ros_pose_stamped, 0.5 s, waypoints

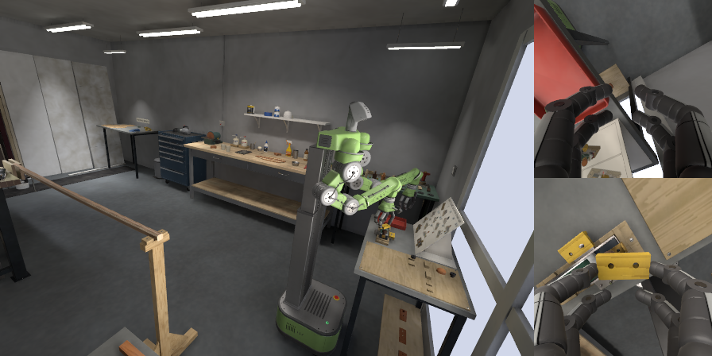R 313 51 107, 0 0 -100, -54 -84 0, 55, tips 18 -34 147, 18 37 147, -18 23 145, -18 -23 145. L 441 476 97, 0 0 -100, 54 84 0, 26, tips 18 21 146, 18 -21 147, -18 -21 147, -18 21 147. Base. Camera 278 -1432 766, -44 84 -32, 87 49 8
right_pose: {position: {x: 0.3134, y: 0.0510, z: 0.1065}, orientation: {x: 0.960, y: -0.282, z: 0.000, w: 0.002}}
right_gripper: {position: 0.0550}
right_thumb: {thumb_x: 0.0183, thumb_y: -0.0344, thumb_z: 0.1466}
right_index: {index_x: 0.0184, index_y: 0.0366, index_z: 0.1468}
right_middle: {middle_x: -0.0184, middle_y: 0.0231, middle_z: 0.1447}
right_ring: {ring_x: -0.0184, ring_y: -0.0232, ring_z: 0.1448}
left_pose: {position: {x: 0.4411, y: 0.4757, z: 0.0972}, orientation: {x: -0.284, y: -0.959, z: 0.002, w: 0.001}}
left_gripper: {position: 0.0256}
left_thumb: {thumb_x: 0.0184, thumb_y: 0.0210, thumb_z: 0.1463}
left_index: {index_x: 0.0184, index_y: -0.0206, index_z: 0.1467}
left_middle: {middle_x: -0.0184, middle_y: -0.0206, middle_z: 0.1467}
left_ring: {ring_x: -0.0184, ring_y: 0.0206, ring_z: 0.1467}
base: {forward: 0.0000, left: 0.0000, turn_left: 0.000}

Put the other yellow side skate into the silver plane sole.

right_pose: {position: {x: 0.2711, y: 0.1064, z: 0.0881}, orientation: {x: 1.000, y: -0.007, z: 0.000, w: -0.001}}
right_gripper: {position: 0.0402}
right_thumb: {thumb_x: 0.0183, thumb_y: -0.0271, thumb_z: 0.1455}
right_index: {index_x: 0.0184, index_y: 0.0253, index_z: 0.1446}
right_middle: {middle_x: -0.0184, middle_y: 0.0243, middle_z: 0.1451}
right_ring: {ring_x: -0.0184, ring_y: -0.0245, ring_z: 0.1452}
left_pose: {position: {x: 0.4407, y: 0.4757, z: 0.0971}, orientation: {x: -0.284, y: -0.959, z: 0.002, w: 0.001}}
left_gripper: {position: 0.0255}
left_thumb: {thumb_x: 0.0184, thumb_y: 0.0211, thumb_z: 0.1463}
left_index: {index_x: 0.0184, index_y: -0.0210, index_z: 0.1468}
left_middle: {middle_x: -0.0184, middle_y: -0.0210, middle_z: 0.1468}
left_ring: {ring_x: -0.0184, ring_y: 0.0209, ring_z: 0.1468}
base: {forward: -0.0001, left: 0.0000, turn_left: 0.000}
